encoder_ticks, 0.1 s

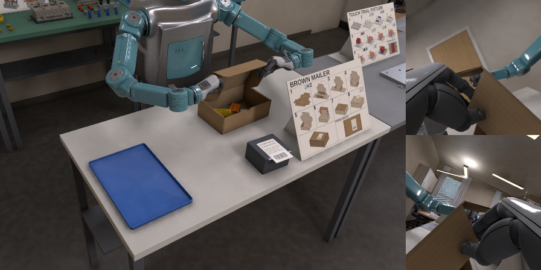R joints 71 38 -50 72 143 -74 -60, 538 -113 173, -26 73 -63, 18 68 71, 2, tips 16 39 123, 21 60 127, 9 53 127. L joints 71 39 -50 74 143 -73 -59, 535 116 172, -25 -72 -64, -19 69 -70, 3, tips 16 -38 123, 21 -60 127, 1 -52 127. Torso joints 220. Base. Camera 1506 -939 905, -63 50 -60, 59 81 6
2856,2478,1482,2862,3674,1203,1364,2,16,39,123,21,60,127,9,53,127,2853,2494,1481,2886,3671,1217,1373,3,16,-38,123,21,-60,127,1,-52,127,220,0,0,2048

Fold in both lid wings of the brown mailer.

2836,2437,1505,2782,3665,1176,1426,0,22,65,112,20,35,116,5,38,117,2824,2452,1508,2807,3668,1193,1430,0,20,-64,112,19,-32,116,5,-39,119,219,0,0,2048
